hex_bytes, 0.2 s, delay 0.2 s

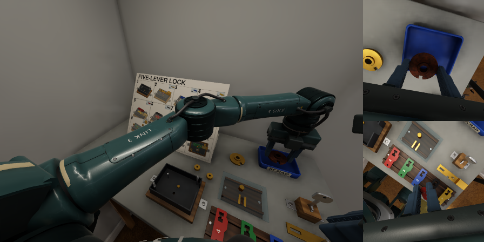R 226 227 56, -7 98 19, 92 -1 40, 12. L 341 341 284, 7 100 2, 90 -5 -44, 55. Base. Head 24 34. Camera 401, 0 57 82, 100 0 0

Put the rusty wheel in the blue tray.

800800800800800800FEF7F67FF88B800800800968800800800800800
